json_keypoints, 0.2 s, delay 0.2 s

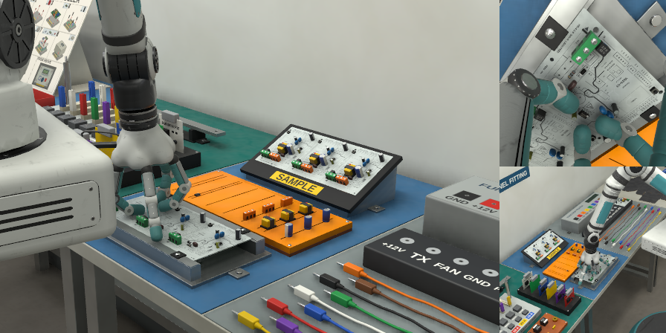R 393 345 16, 10 0 -100, 99 -4 10, 24, tips 0 -19 133, 113 -37 129, 12 17 131, -12 16 133, -109 -36 133. Base. Camera -56 -691 488, 50 80 -33, 85 -52 1
{"arm": {"points": [381.7, 345.4, 135.8, 371.5, 345.8, 14.2, 415.2, 344.2, 18.5], "thumb": [0.0, -19.5, 132.8], "index": [113.2, -36.7, 128.8], "middle": [11.6, 17.1, 131.3], "ring": [-12.0, 15.7, 132.8], "little": [-109.3, -35.6, 132.5]}, "base": [0.0, 0.0, 0.000]}

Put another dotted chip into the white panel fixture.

{"arm": {"points": [381.9, 346.1, 138.7, 369.4, 346.8, 17.0, 417.5, 344.6, 21.6], "thumb": [0.0, -20.0, 132.8], "index": [112.2, -36.3, 129.5], "middle": [15.5, 21.2, 132.8], "ring": [-12.6, 16.2, 132.9], "little": [-112.9, -36.7, 128.9]}}
